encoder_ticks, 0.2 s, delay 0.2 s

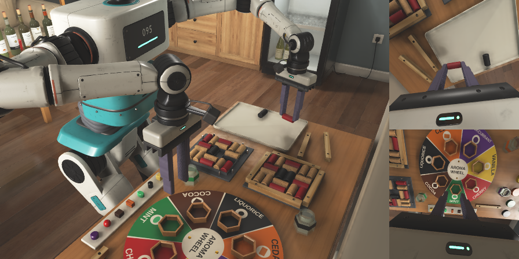R joints 120 64 -116 116 -78 86 -122, 400 -300 167, 0 0 -100, -17 -99 0, 40. L joints 100 42 -115 82 -80 73 -76, 533 274 69, 0 0 -100, -92 40 0, 44. Torso joints 292. Base. Camera 688 -773 668, -38 75 -55, 89 45 -1
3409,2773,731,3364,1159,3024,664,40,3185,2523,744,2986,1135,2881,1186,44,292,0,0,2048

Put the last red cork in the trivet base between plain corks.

3408,2773,730,3365,1157,3023,664,40,3196,2437,749,3115,1119,2865,1477,37,292,0,0,2048
